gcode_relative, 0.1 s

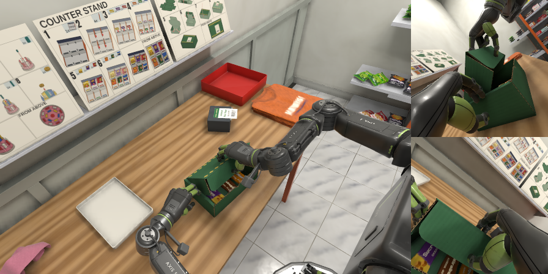R 522 14 157, 38 -1 -92, 92 -2 38, 46, tips 15 18 124, 24 78 125, 7 78 125, -10 41 62, -22 40 56. L 554 161 76, 15 -67 -73, -16 71 -68, 27, tips 15 -26 124, 23 -69 126, 6 -67 125, -10 -41 65, -22 -39 59. Base. Camera 182 427 816, 53 -49 -70, -72 -69 -6

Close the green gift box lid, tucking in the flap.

T1 G91 G1 X-0.3 Y-0.1 Z-4.4 A-0.3 B-4.7 C0.0 S27.2
T1 M100 (thumb) -0.2 1.1 -0.4
T1 M100 (index) -0.1 -1.6 0.0
T2 G91 G1 X0.0 Y0.0 Z0.0 A0.0 B0.0 C0.0 S11.8
